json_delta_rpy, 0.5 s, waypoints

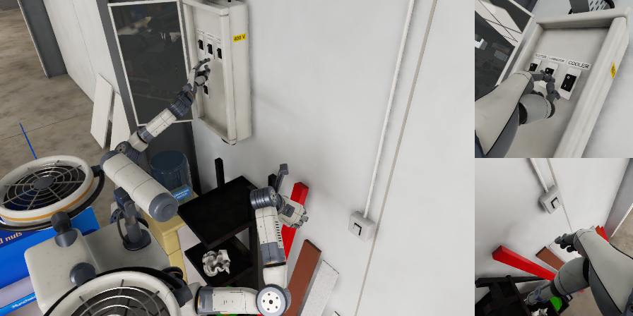R 499 -144 1584, 38 67 -63, 56 -71 -42, 96, tips 26 -7 125, 22 109 123, 4 109 125, -13 108 122, -28 104 102. L 592 410 1840, 99 -7 -8, -10 -82 -57, 0, tips 33 -78 94, 29 -109 121, 6 -40 64, -10 -38 59, -22 -37 55. Camera -107 -783 2412, 45 68 -58, 81 -58 -5

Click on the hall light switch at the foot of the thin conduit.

{"right": {"position": {"x": -0.4, "y": -0.2, "z": 0.8}, "grip": 0.31, "thumb": {"thumb_x": 33.4, "thumb_y": 108.4, "thumb_z": -49.1}, "index": {"index_x": 5.4, "index_y": 33.8, "index_z": -25.7}, "middle": {"middle_x": 0.9, "middle_y": 43.8, "middle_z": -22.1}, "ring": {"ring_x": -4.5, "ring_y": 34.1, "ring_z": -20.3}, "little": {"little_x": -11.1, "little_y": 17.1, "little_z": -14.8}}, "left": {"position": {"x": 0.1, "y": 0.5, "z": -0.1}, "rotation": {"roll": 0.3, "pitch": 0.0, "yaw": -0.2}, "thumb": {"thumb_x": 0.1, "thumb_y": -0.6, "thumb_z": 0.4}, "index": {"index_x": 0.1, "index_y": -0.8, "index_z": -0.1}, "middle": {"middle_x": 0.0, "middle_y": 0.0, "middle_z": -0.1}, "ring": {"ring_x": 0.0, "ring_y": 0.0, "ring_z": -0.1}, "little": {"little_x": 0.4, "little_y": 0.1, "little_z": 0.2}}}
